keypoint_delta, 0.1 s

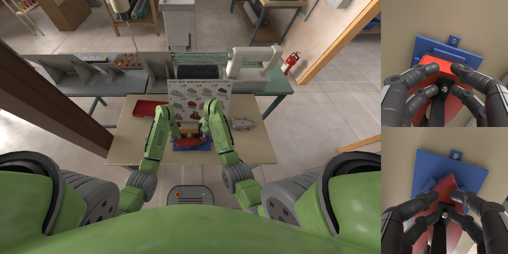R 79 720 361, -11 99 -3, 30 0 -95, 14, tips 18 -15 147, 18 15 147, -18 16 147, -18 -16 147. L -89 722 348, 11 99 3, -30 1 95, 14, tips 18 15 147, 18 -15 147, -18 -17 147, -18 16 147. Base. Head 0 60. Camera 812, 0 87 50, 100 0 0

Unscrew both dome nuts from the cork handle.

R501500484518501519480501509t500500500i500500500m500500500r500501500 L500500516519499492481499482t500500500i500500500m500501500r500499500 B500500500 E500499
